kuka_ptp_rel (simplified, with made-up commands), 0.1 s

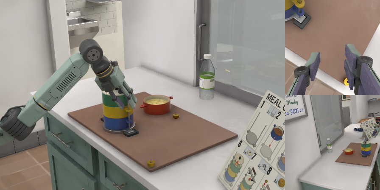R joints 52 115 -55 52 -80 103 -56, 823 -174 1236, 45 23 -86, 85 -40 33, 40. Torso joints 619. Base. Camera 782 -1631 1819, 6 93 -36, 100 -8 -3

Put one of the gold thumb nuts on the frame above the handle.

PTP_REL {A1 0.38, A2 -1.05, A3 -0.59, A4 -0.42, A5 -0.39, A6 -0.99, A7 2.87}
